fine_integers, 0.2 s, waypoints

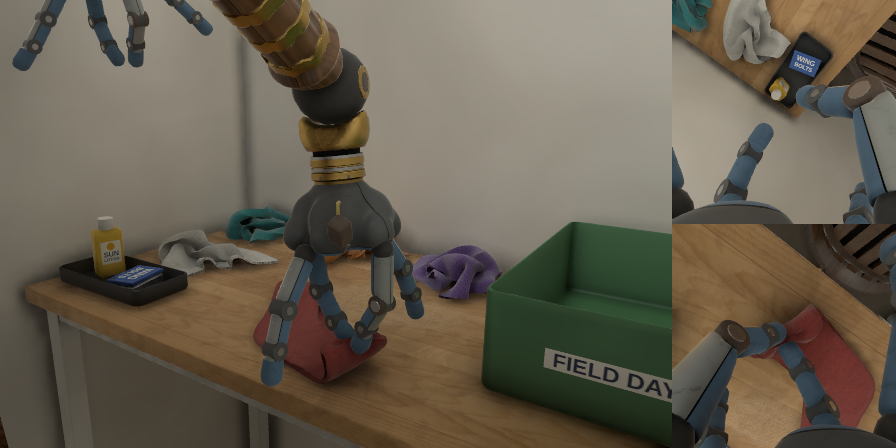R 339 -187 54, -3 -11 -99, 26 96 -12, 1, tips 0 -11 179, 115 0 177, -5 10 178, -116 0 177. L 411 248 379, 20 0 -98, -25 -97 -5, 41, tips 0 30 179, 146 0 158, 0 -30 179, -144 0 160. Base. Camera -181 -481 339, 83 50 -25, 52 -86 0
33947,-18704,5422,-4079,-30992,1833,76,0,-1055,17895,11548,2,17706,-473,980,17829,-11559,3,17691,41054,24835,37929,-30704,4000,-3172,4067,0,3004,17868,14578,6,15752,-8,-3023,17885,-14364,4,15973,0,0,0

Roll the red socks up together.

34062,-18268,5492,-4041,-30770,2871,0,0,1341,16280,11516,2,17720,28,-2302,15418,-11621,3,17664,41057,24819,37929,-30714,4001,-3176,4036,0,3015,17876,14577,6,15763,-8,-3038,17891,-14692,4,15651,2,17,2
